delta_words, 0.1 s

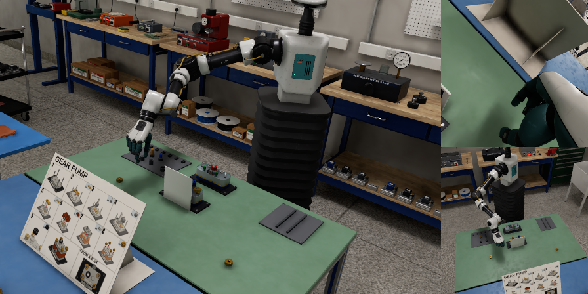R -234 748 1441, 0 100 0, -39 0 -92, 22, tips 15 21 125, 15 73 126, 7 44 74, -10 40 66, -21 39 60. Base. Camera 905, 4 43 90, 100 -9 0

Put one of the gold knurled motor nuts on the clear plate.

R left 61 down 33 away 21 cw 6 tipleft 1 open 1t500500500i500499500m500500500r500500500l500500500 B500500500
